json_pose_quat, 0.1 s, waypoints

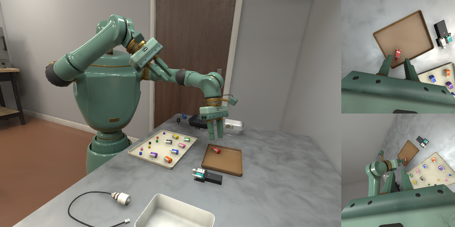R 682 61 300, 43 61 -66, 16 -77 -61, 18. L 764 251 70, 30 -2 -96, 0 -100 2, 35. Camera 1206 -244 358, -81 51 -30, 52 85 4
{"right": {"position": [0.682, 0.061, 0.300], "rotation": [0.336, -0.912, 0.001, -0.236], "gripper": 0.018}, "left": {"position": [0.764, 0.251, 0.070], "rotation": [0.008, 0.989, 0.000, 0.150], "gripper": 0.035}}

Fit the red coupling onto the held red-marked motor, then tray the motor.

{"right": {"position": [0.681, 0.061, 0.300], "rotation": [0.333, -0.913, 0.002, -0.235]}, "left": {"position": [0.745, 0.252, 0.107], "rotation": [0.009, 0.989, 0.003, 0.148]}}
